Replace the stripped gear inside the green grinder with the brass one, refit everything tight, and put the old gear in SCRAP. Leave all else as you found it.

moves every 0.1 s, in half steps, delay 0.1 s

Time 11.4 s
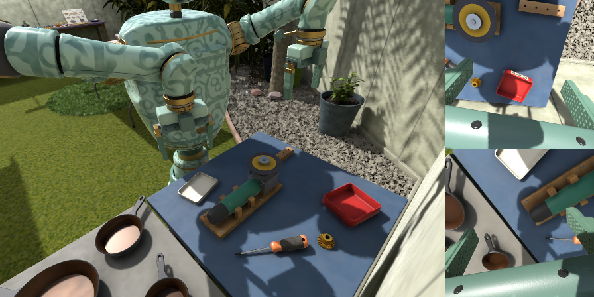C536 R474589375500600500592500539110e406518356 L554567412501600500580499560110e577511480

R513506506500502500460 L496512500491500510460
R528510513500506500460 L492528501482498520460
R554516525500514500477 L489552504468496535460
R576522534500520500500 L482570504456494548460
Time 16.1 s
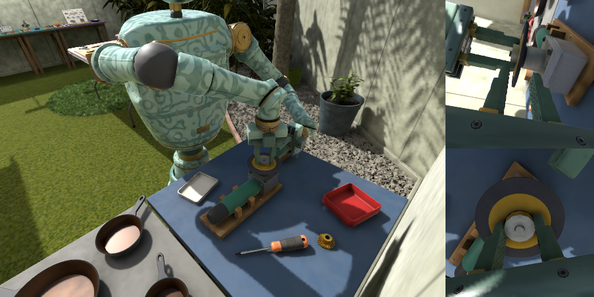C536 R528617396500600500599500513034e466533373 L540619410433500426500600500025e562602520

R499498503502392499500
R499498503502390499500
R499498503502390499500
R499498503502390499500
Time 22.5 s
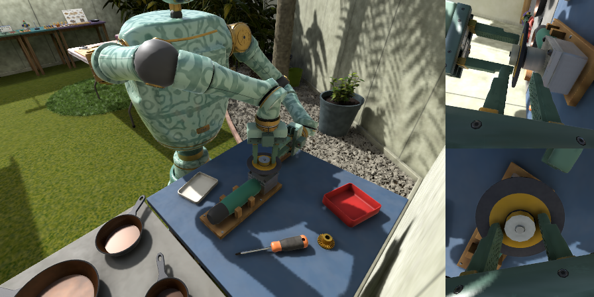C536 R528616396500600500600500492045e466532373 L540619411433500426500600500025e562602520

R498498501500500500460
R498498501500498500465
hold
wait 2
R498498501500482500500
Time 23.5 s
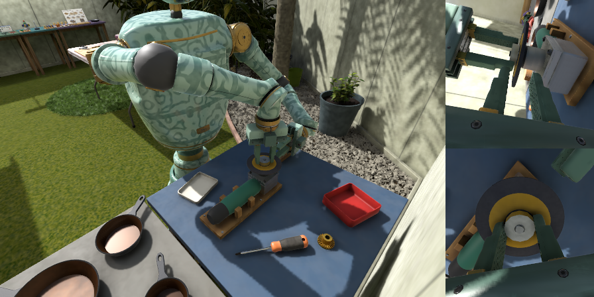C536 R528616396500600500598500522035e466534372 L540619410433500426500600500025e562602520

R499498503502392499500
R499498503502392499500
R501498502502392499500
R501498502502392499500
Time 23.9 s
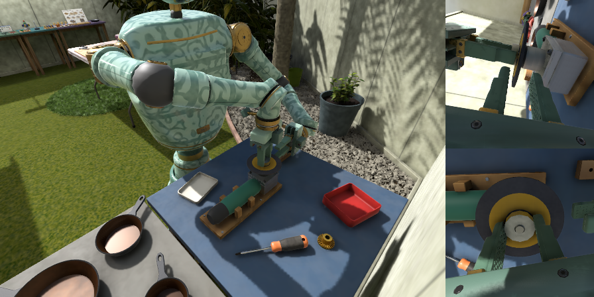C536 R528616396500600500550500587035e464542370 L540619410433500426500600500025e562602520

R501498502502392499500
R501498502502390499500
R501498502502390499500
R501498502502390499500
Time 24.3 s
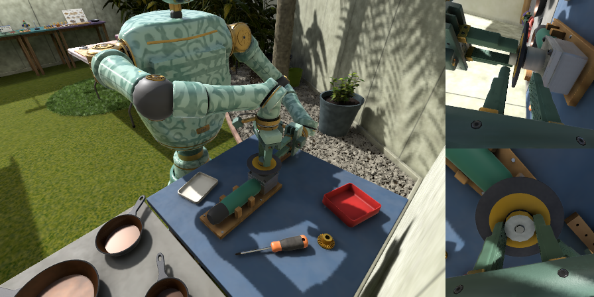C536 R528616396500600500469500595034e463549369 L539619411433500426500600500025e562602520

R501498502502390499500
R501498502502390499500
R501498502502392499500
R501498502501390502500
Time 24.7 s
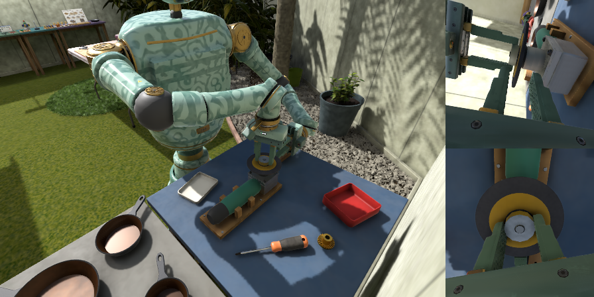C536 R528616396500600500409500541034e461555368 L539619411433500426500600500025e562602520

R501498502501390502500
R501498502501390502500
R501496502501392502500
R501496502500390500500
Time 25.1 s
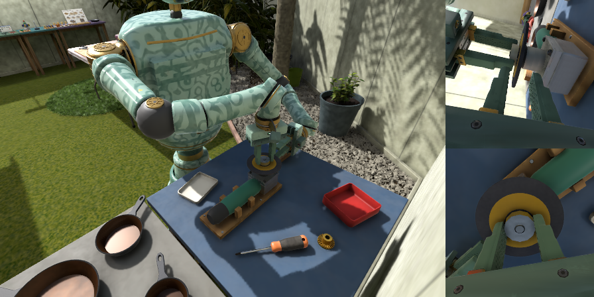C536 R528616396500600500413500451034e461563369 L539619410433500426500600500025e562602520

R501496502500388500500
R503496501500390500500
R503496501500390500500e500530513
R503496501500392500500
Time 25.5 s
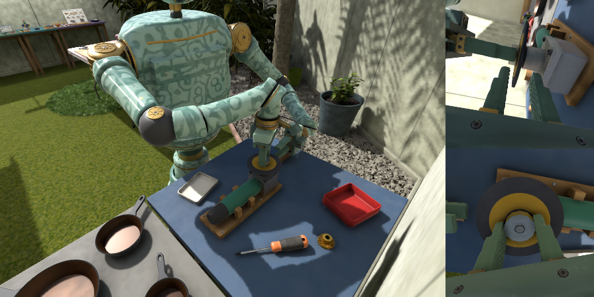C536 R528616396500600500470500405034e460567371 L539619411433500426500600500025e562602520

R503496501500390500500
R503496501500390500500
R503496501500394500500
R503496501500416500500
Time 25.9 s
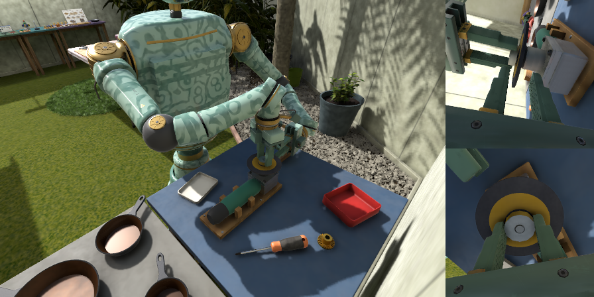C536 R528616397500600500551500414034e460573373 L539619411433500426500600500025e562601520

R503496501500440500500
R503496501500468500500
R503496501500488500511
hold
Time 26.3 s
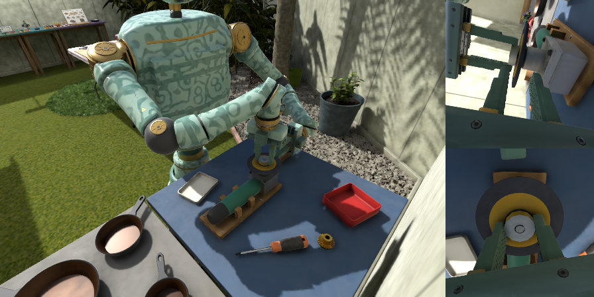C536 R528616397500600500585500447034e460576375 L539619411433500426500600500025e562601520

hold
hold
R498500501500504500500
R498500501500520500500
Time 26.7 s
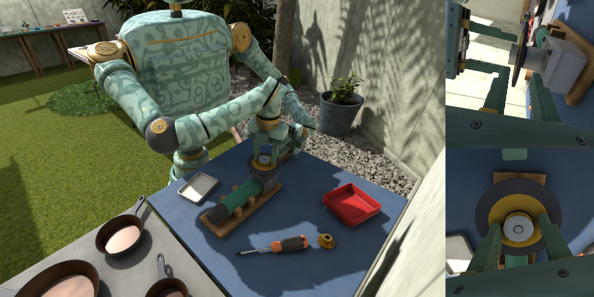C536 R528616397500600500585500448045e461575375 L540619411433500426500600500025e562601520

R498500501500540500500e499498496
R500500500500568500500
R500498500500594500500
R498498501499606498500
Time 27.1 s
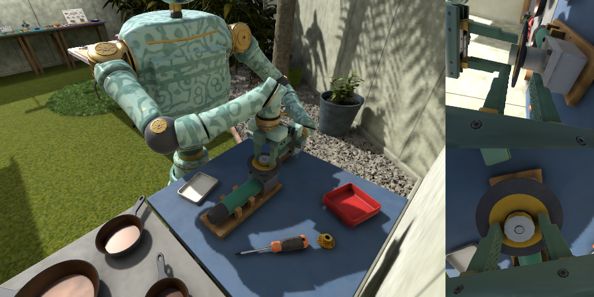C536 R528616397500600500565500424045e461574374 L539619411433500426500600500025e562602520

R498498501499608498500
R498498501500610500500
R500500500502610499500
R500500500500608500500e500480494
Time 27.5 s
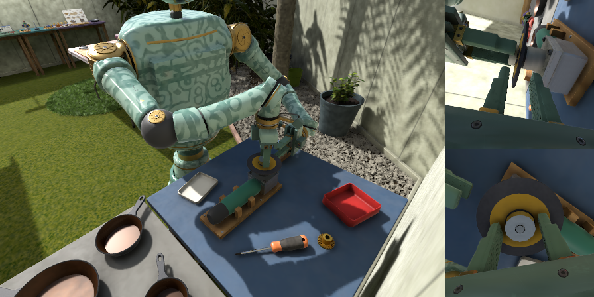C536 R528616397500600499488499401045e461568371 L539619411433500426500600500025e562602520

R498498501500608500500
R499498503500610500500
R498498501500608500500
R498500501500608500500
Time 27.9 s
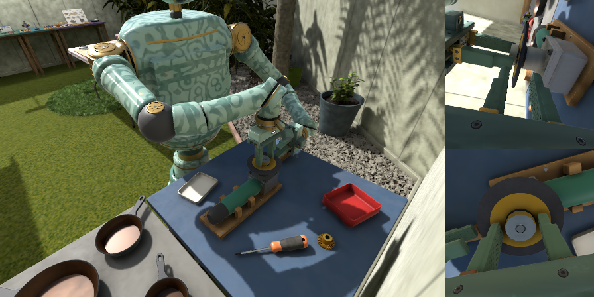C536 R528616397500600500418500443045e461562370 L539619411433500426500600500025e562602520

R500500500500610500500
R500498500500608500500
R498498501500608500500
R498500501500610500500
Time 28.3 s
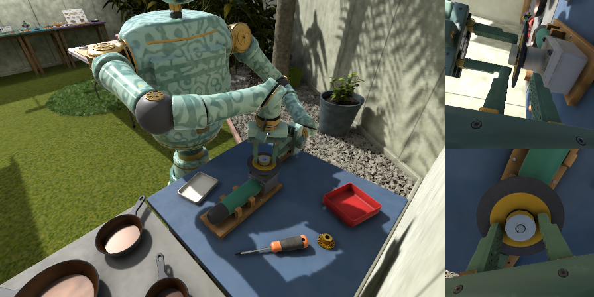C536 R528616396500600500402500522045e461556369 L539619411433500426500600500025e562602520

R498500501500610500500
R500498500500608500500
R501498502500610500500
R499498503500610500500
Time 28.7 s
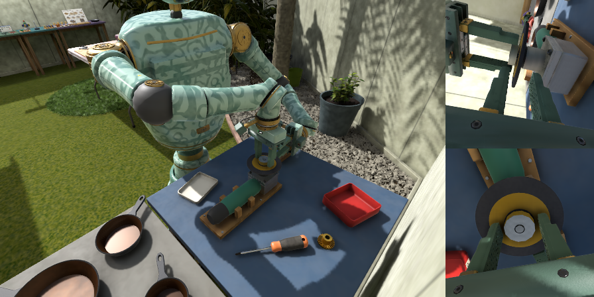C536 R528616396500600500451500587045e462550368 L539619411433500426500600500025e562602520

R498498501500610500500
R497498499500610500500
R500500500500610500500
R498500501500610500500
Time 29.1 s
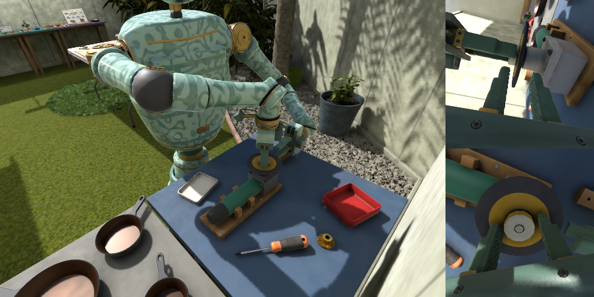C536 R528616396500600500532500595045e463543369 L539619411433500426500600500025e562602520

R498498501500608500500
R498498501500610500500
R500498500500606500500
R500498500500586500500
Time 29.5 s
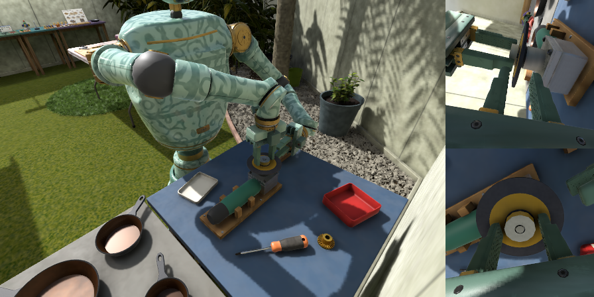C536 R528616396500600500592500539045e465536371 L539619411433500426500600500025e562602520

R498498501500562500500
R498500501500532500500
R500500500500510500460
R500498500500500500460
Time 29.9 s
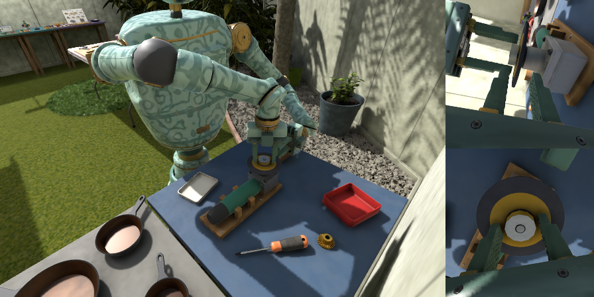C536 R528616396500600500600500492045e466531373 L539619411433500426500600500025e562602520

R498498501500498500460
R499498503500500500490
R499498503500500500490
R499498503500500500490
hold
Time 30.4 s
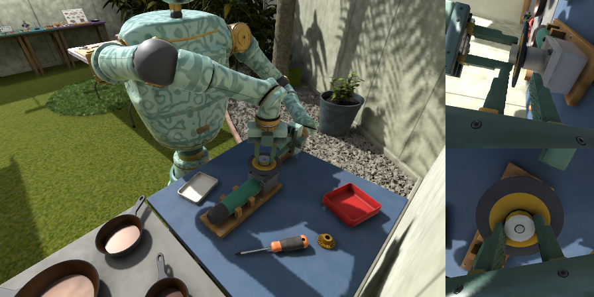C536 R528616396500600500600500491035e466532373 L540619410433500426500600500025e562602520

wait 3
R499498503500480500500
R499498503500458500500
R499498503500430500500
R499498503502406499500
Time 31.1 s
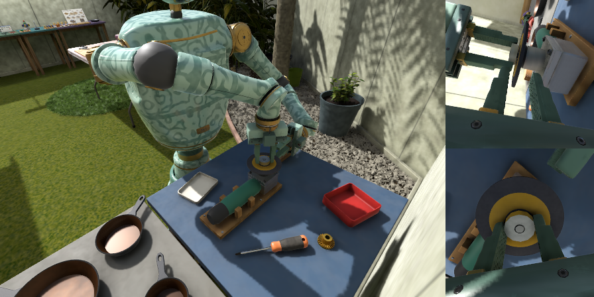C536 R528616396500600500599500513035e466533373 L540619410433500426500600500025e562602520

R499498503502394499500
R499498503502390499500
R499498503502388499500
R501498502500390500500
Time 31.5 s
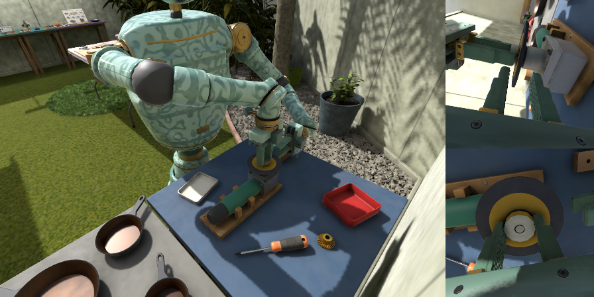C536 R528616396500600500560500580035e464540370 L540619410433500426500600500025e562602520

R501498502500390500500
R501498502500390500500
R501498502500388500500
R501498502502390499500
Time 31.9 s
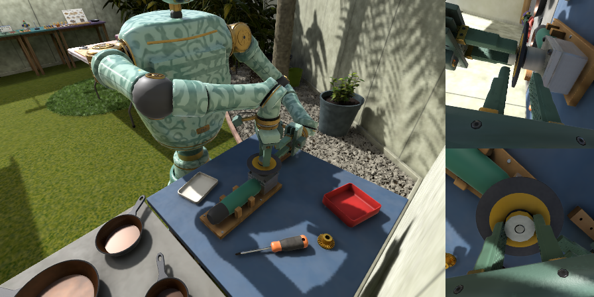C536 R528616396500600500470500595035e462549368 L539619410433500426500600500025e562602520

R501498502502388499500
R501498502502390499500
R501496502502390499500
R501496502500390500500
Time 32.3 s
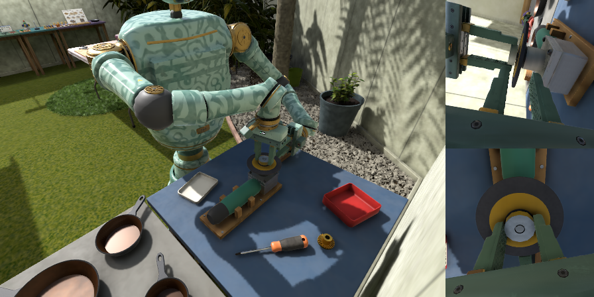C536 R528616396500600500409500541035e461555368 L539619410433500426500600500025e562602520

R501496502500390500500
R501496502500390500500
R501496502501390502500
R501496502501390502500
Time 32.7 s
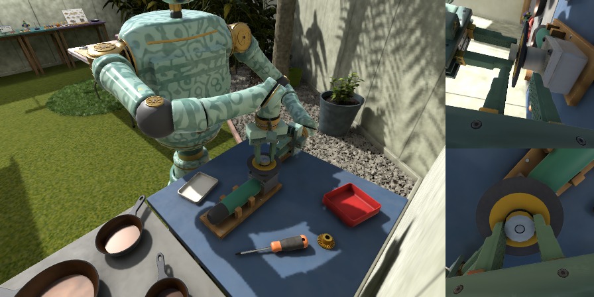C536 R528616396500600500405500469035e461560369 L539619410433500426500600500025e562602520

R501496502500392500500
R501496502500392500500
R501496502500390500500
R503496501500388500500e500530513
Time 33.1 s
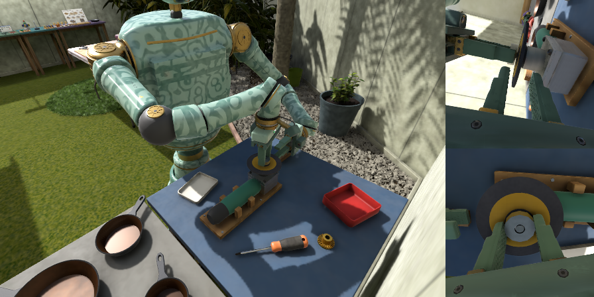C536 R528616396500600500459500409034e460565370 L540619410433500426500600500025e562602520

R503496501500390500500
R503496501500392500500
R503496501500392500500
R502496499500396500500
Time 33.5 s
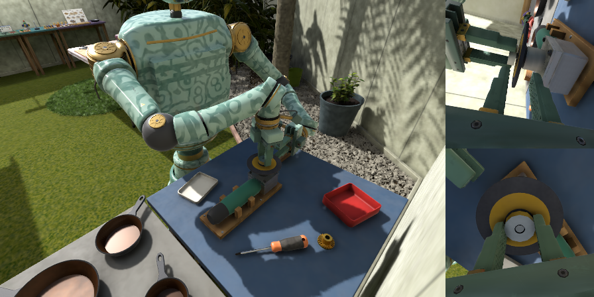C536 R528616397500600500550500414034e460573373 L539619410433500426500600500025e562601520

R502496499500414500500
R502496499500438500500e502520510
R502496499502466499500
R503496501502490499511
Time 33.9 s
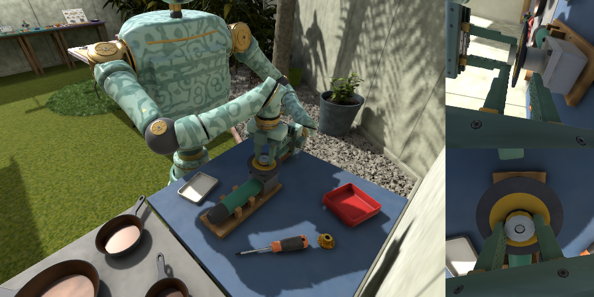C536 R528616397500600500584500446034e460576375 L539619411433500426500600500025e562602520

hold
hold
hold
R497500499500504500500
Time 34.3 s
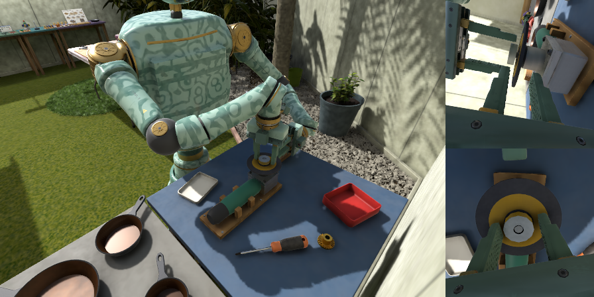C536 R528616397500600500585500447045e461576375 L540619411433500426500600500025e562602520

R497500499500518500500
R500500500500538500500
R501498502500568500500
R498498501500596500500
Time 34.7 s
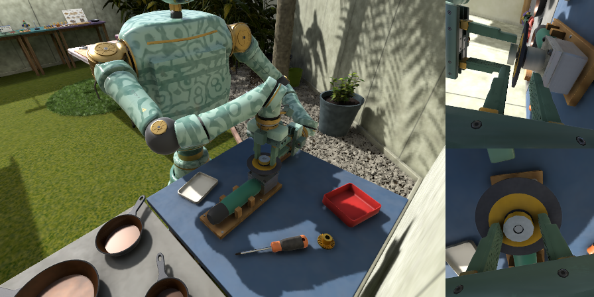C536 R528616396500600500572500430045e460575374 L540619411433500426500600500025e562602520

R498498501500606500500
R498500501500608500500
R498500501500610500500
R498498501500610500500
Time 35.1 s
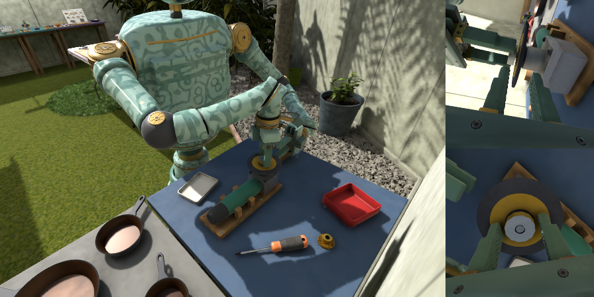C536 R528616397500600500500500400045e461569372 L539619411433500426500600500025e562602520

R500498500500612500500e502478495
R500500500500608500500
R499500503500610500500
R498498501498610501500
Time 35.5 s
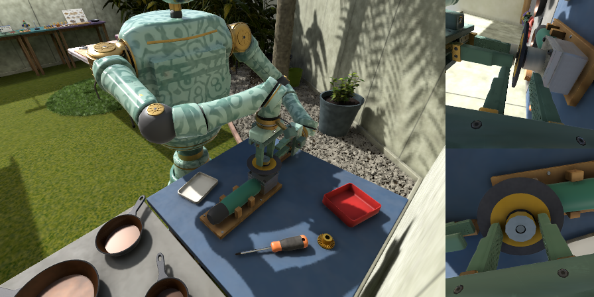C536 R528616397500600500419500442045e461563370 L539619411433500426500600500025e562602520

R498498501500610500500
R500500500500608500500
R498500501500610500500
R498498501500610500500
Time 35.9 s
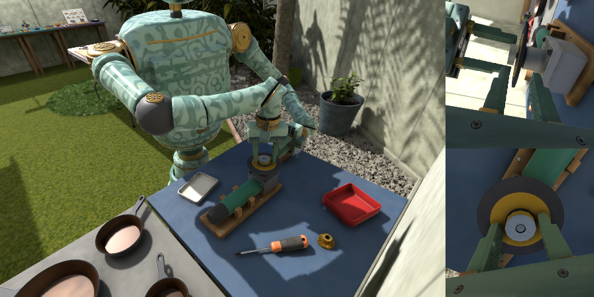C536 R528616396500600500401500511045e461558369 L539619411433500426500600500025e562602520

R498498501500610500500
R500498500500608500500
R501498502500608500500
R499500503500608500500
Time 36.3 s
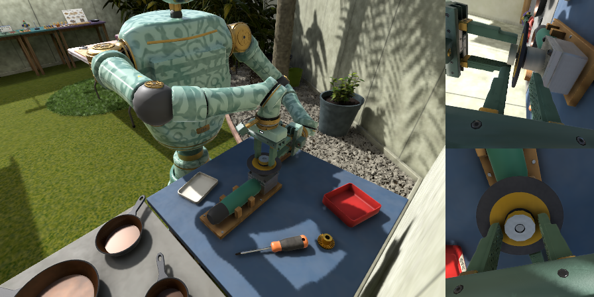C536 R528616397500600500442500582045e462551368 L539619411433500426500600500025e562602520

R498500501500610500500
R498498501500610500500
R500498500500608500500
R500498500500608500500
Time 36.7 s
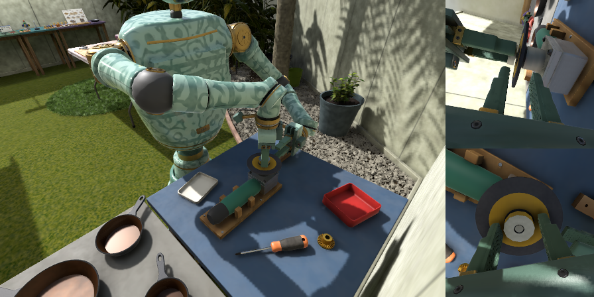C536 R528616397500600500522500597045e463544369 L539619411433500426500600500025e562602520

R498498501500610500500
R498500501500608500500
R498500501500608500500
R500498500500606500500
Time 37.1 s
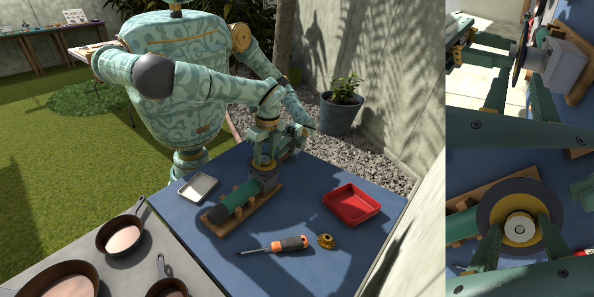C536 R528616397500600500592500540045e465536371 L539619411433500426500600500025e562602520

R500498500500586500500
R498498501500560500500
R498498501500534500500
R500498500500510500460
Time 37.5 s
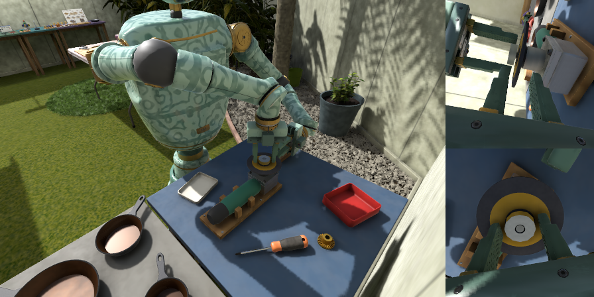C536 R528616397500600500600500491045e466531373 L539619411433500426500600500025e562602520

R500500500500500500460
R498500501500498500465
hold
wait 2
R498500501500482500500
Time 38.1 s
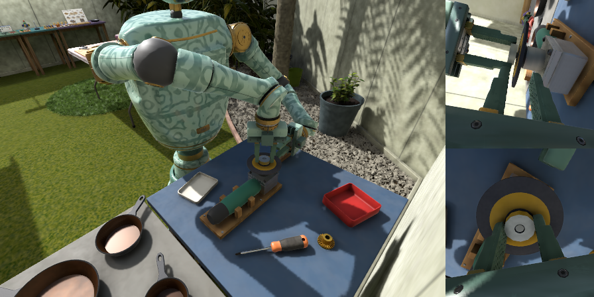C536 R528615396500600500600500492035e466531373 L540619411433500426500600500025e562602520

R498500501500460500500
R498500501500432500500
R498500501500408500500
R499498503500396500500
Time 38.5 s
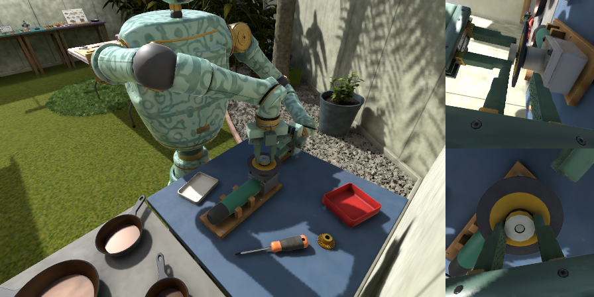C536 R528615396500600500598500522035e465534372 L540619411433500426500600500025e562602520

R501498502502392499500
R501498502502392499500
R501498502502390499500
R501498502502392499500
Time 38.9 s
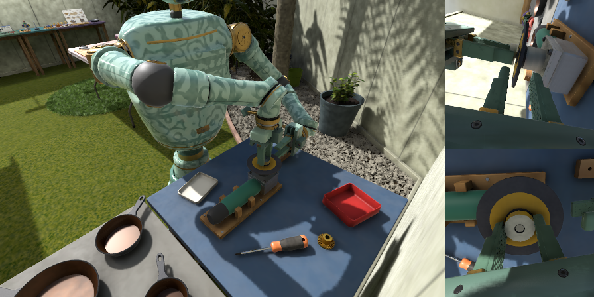C536 R528615396500600500551500586035e464542369 L539619410433500426500600500025e562602520

R501498502502394499500
R501498502502394499500
R501498502502392499500
R501498502502392499500
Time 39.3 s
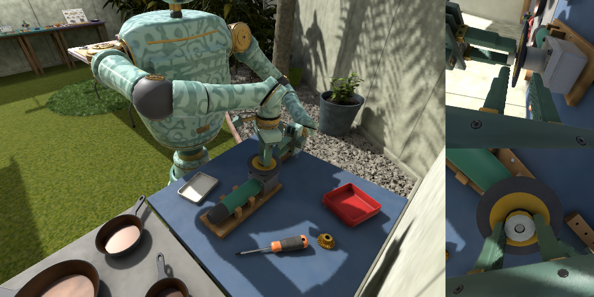C536 R528615396500600500471500596035e462549369 L539619411433500426500600500025e562602520

R501498502502390499500
R500496500500392500500
R500496500500392500500
R500494500502390499500
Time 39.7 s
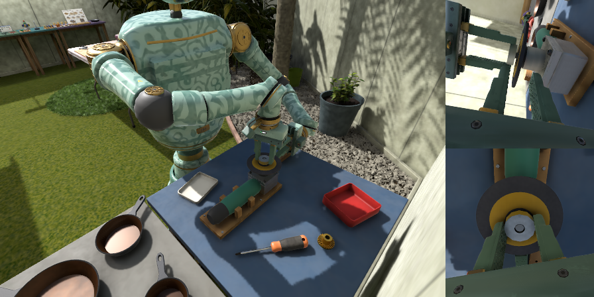C536 R528615397500600500410500543035e462555369 L539619411433500426500600500025e562602520

R500492500502396499500
R500490500500416500500
R500490500500438500500
R503490501500466500500
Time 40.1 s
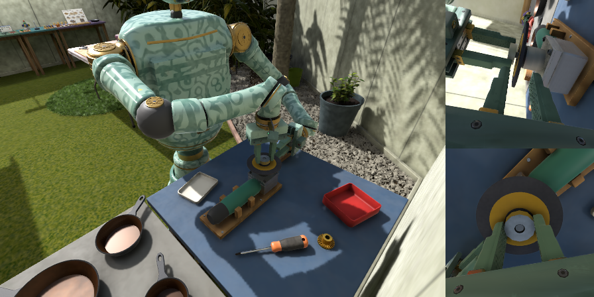C536 R528615397500600500405500470035e461560369 L540619410433500426500600500025e562602520

hold
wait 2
R500494500
R500498500
hold
